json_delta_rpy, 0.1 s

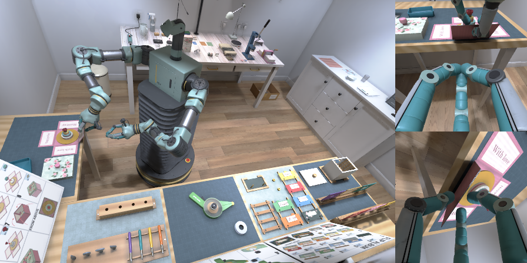R 565 -163 61, 42 -29 -86, 70 -50 51, 23, tips 0 -20 147, 16 10 147, -16 10 147. L 483 -51 40, 73 -62 -28, -45 -75 48, 0, tips 0 8 147, 6 -4 147, -7 -3 147. Base. Camera 872 694 987, -62 -31 -72, -61 77 19

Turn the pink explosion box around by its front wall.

{"right": {"grip": 0.11, "middle": {"middle_x": 1.7, "middle_y": -0.5, "middle_z": 0.1}}}
